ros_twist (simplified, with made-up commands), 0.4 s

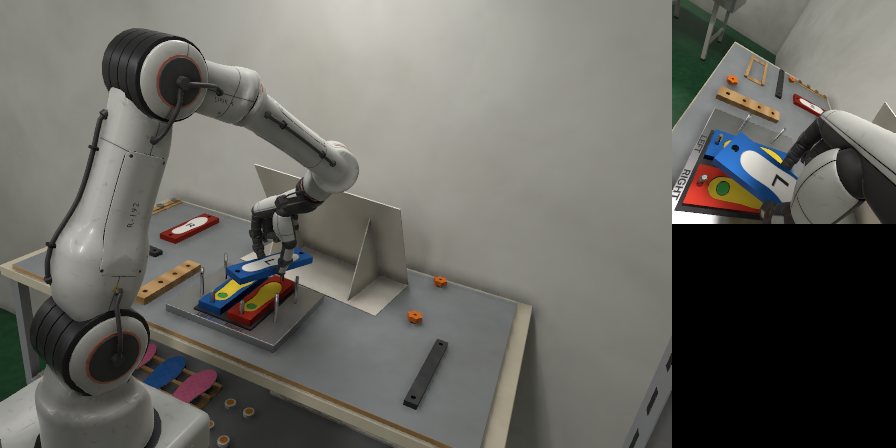R 550 10 142, 2 1 -100, 32 95 2, 32, tips 25 30 177, 20 102 177, 9 64 89, -14 61 80, -31 59 73. Base. Camera -344 -496 683, 85 34 -39, 42 -90 11

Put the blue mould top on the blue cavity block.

twist: {linear: {x: -0.024, y: 0.163, z: -0.033}, angular: {x: 0.00, y: -0.01, z: 0.65}}
gripper: {position: 0.016}
thumb: {thumb_x: -0.005, thumb_y: -0.001, thumb_z: 0.000}
index: {index_x: 0.000, index_y: 0.000, index_z: 0.000}
middle: {middle_x: 0.000, middle_y: 0.000, middle_z: 0.000}
ring: {ring_x: 0.000, ring_y: 0.000, ring_z: 0.000}
little: {little_x: 0.000, little_y: 0.000, little_z: 0.000}
cmd_vel: {linear: {x: 0.000, y: 0.000}, angular: {z: 0.000}}
